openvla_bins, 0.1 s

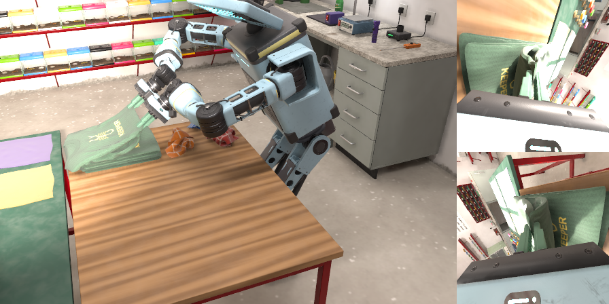R -425 -197 1869, -74 67 6, 57 57 58, 7. L -351 -105 1712, -73 68 8, -59 -56 -58, 6. Base. Camera 1693, -2 -86 -50

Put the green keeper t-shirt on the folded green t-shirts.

132 132 132 130 131 124 15 132 132 132 129 130 125 14 128 128 128
